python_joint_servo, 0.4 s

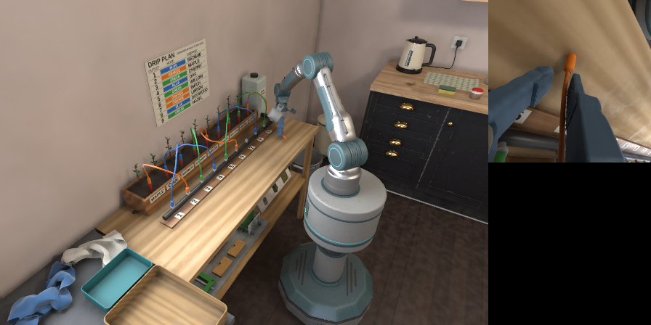R joints 53 40 94 9 63 -64, 370 -391 34, -7 32 -95, -9 94 32, 24. Torso joints 92. Base. Camera 170 1177 1001, 21 -78 -60, -97 -25 -1
arm.servo_j([0.922, 0.697, 1.646, 0.156, 1.102, -1.120])
arm.gripper.move(0.024)
torso.move(0.092)
base.move(0.000, 0.000, 0.000)

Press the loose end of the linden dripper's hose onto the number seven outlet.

arm.servo_j([0.958, 0.659, 1.675, 0.144, 1.115, -1.147])
